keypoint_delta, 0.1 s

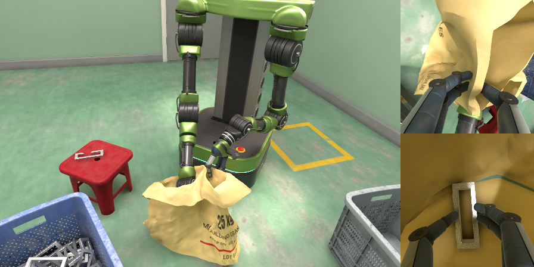R -40 1021 681, -32 92 -23, -68 -5 74, 29, tips 0 -24 144, 12 20 146, -12 24 146. L 89 724 769, -25 90 -36, -73 -42 -54, 0, tips 0 14 144, 12 1 144, -12 1 146. Camera 1053, 3 56 83, 100 -5 0

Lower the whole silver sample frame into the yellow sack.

R499506503491498509511500487t500519493i500484494m500485495 L500500501500499500500499500t500481491i500512494m500516490
